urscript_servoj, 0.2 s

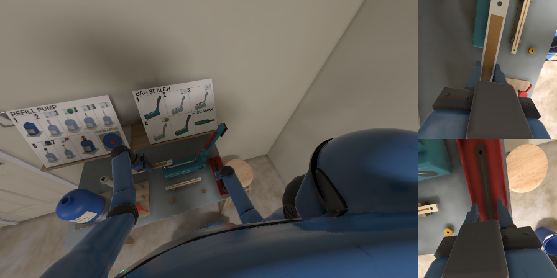R joints 2 -11 90 -1 -59 3, 431 -234 45, 34 -3 -94, -9 -100 0, 42. L joints 4 27 64 20 -93 -97, 587 173 160, -2 -34 -94, -100 7 0, 29. Torso joints 830. Base. Camera 100 -26 968, 56 -21 -80, -35 -94 0
servoj([0.0408, -0.1859, 1.5694, -0.0189, -1.0357, 0.0528]) # right
rq_move(141) # right
servoj([0.0651, 0.4641, 1.1090, 0.3451, -1.6179, -1.7016]) # left
rq_move(176) # left
set_torso([0.830])
set_base([0.000, 0.000, 0.0000])

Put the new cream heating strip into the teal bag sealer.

servoj([-0.0139, -0.1821, 1.6418, 0.0503, -1.1159, -0.1492]) # right
servoj([0.0654, 0.4655, 1.1067, 0.3455, -1.6174, -1.7021]) # left
rq_move(202) # left
set_base([0.000, 0.000, -0.0003])
